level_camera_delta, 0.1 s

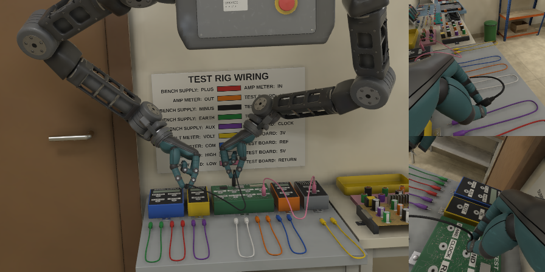R 65 510 1654, -3 97 -25, -100 -2 6, 0, tips 15 37 124, 16 52 125, 6 45 64, -10 42 57. L -66 471 1456, 3 87 -50, -100 0 -5, 0, tips 15 -35 124, 16 -57 125, 7 -45 63, -10 -43 55. Base. Camera 610, -1 23 97, 100 4 0

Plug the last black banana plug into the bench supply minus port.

R500507501t500507498i501493498m500499500r500500500 L500500500500500500499t501490497i502509497m500500500r500501501 B500500500
